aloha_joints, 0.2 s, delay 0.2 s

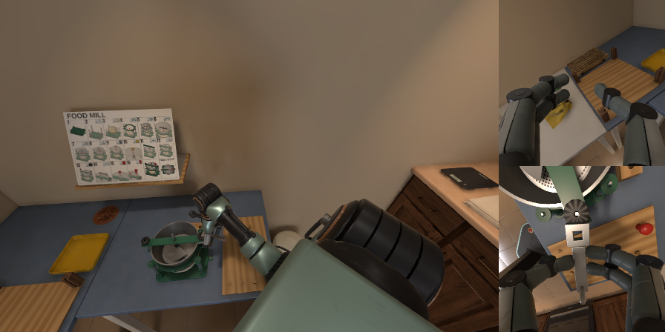R joints 10 6 100 7 -108 64, 470 -261 210, 3 2 -100, 47 -88 -1, 12, tips 0 -17 129, 12 12 130, -12 12 130. L joints -17 11 128 -31 -52 108, 508 367 364, 84 43 -34, 29 -87 -39, 32, tips 0 25 145, 12 -24 147, -12 -24 147. Torso joints 925. Base. Head -48 40. Camera 109 -64 896, 51 -57 -64, -75 -66 0
[-0.303, 0.191, 2.230, -0.548, -0.905, 1.889, 0.26, 0.000, 0.025, 0.145, 0.012, -0.024, 0.147, -0.012, -0.024, 0.147, 0.173, 0.096, 1.749, 0.125, -1.887, 1.109, 0.09, 0.000, -0.017, 0.129, 0.012, 0.012, 0.130, -0.012, 0.012, 0.130, 0.925, 0.000, 0.000, 0.000, -0.844, 0.698]

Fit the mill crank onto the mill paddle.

[-0.305, 0.193, 2.231, -0.547, -0.904, 1.891, 0.26, 0.000, 0.026, 0.145, 0.012, -0.024, 0.147, -0.012, -0.025, 0.147, 0.425, -0.075, 1.484, -0.053, -1.894, 0.935, 0.00, 0.000, -0.013, 0.127, 0.012, 0.008, 0.129, -0.012, 0.008, 0.129, 0.925, 0.000, 0.000, 0.000, -0.844, 0.698]
